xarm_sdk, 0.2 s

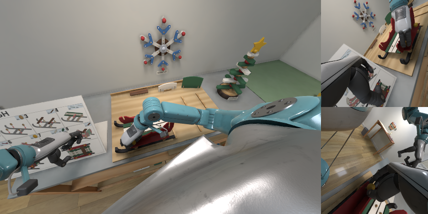R 330 -43 102, 17 -1 -99, 4 100 0, 16, tips 15 31 124, 24 62 126, 6 62 124. L 398 157 166, 0 -1 -100, -70 71 0, 27, tips 16 -18 107, 16 -76 108, 6 -43 74. Base. Head -35 52. Camera 111 -43 594, 51 -35 -79, -57 -82 0
right.set_servo_cartesian([330.0, -42.7, 101.7, 180.0, 9.6, 177.8])
right.set_gripper_position(139)
right.move_thumb(14.7, 31.5, 124.2)
right.move_index(23.6, 62.2, 125.8)
right.move_middle(5.8, 62.2, 124.3)
left.set_servo_cartesian([398.4, 157.2, 166.2, -179.8, -0.5, -135.2])
left.set_gripper_position(238)
left.move_thumb(16.5, -18.0, 106.5)
left.move_index(16.5, -76.4, 107.9)
left.move_middle(6.1, -43.4, 74.0)
base.move(0.0, 0.0, 0.0)
head.move(-34.8, 52.0)

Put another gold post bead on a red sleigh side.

right.set_servo_cartesian([330.0, -42.7, 96.8, 180.0, 9.6, 177.8])
right.set_gripper_position(6)
right.move_thumb(15.7, 35.6, 123.2)
right.move_index(23.0, 57.5, 124.9)
right.move_middle(6.5, 61.7, 124.3)
left.move_thumb(16.2, -17.6, 107.2)
left.move_index(15.7, -76.8, 107.9)
left.move_middle(6.1, -43.5, 74.1)
base.move(0.0, 0.1, 0.0)
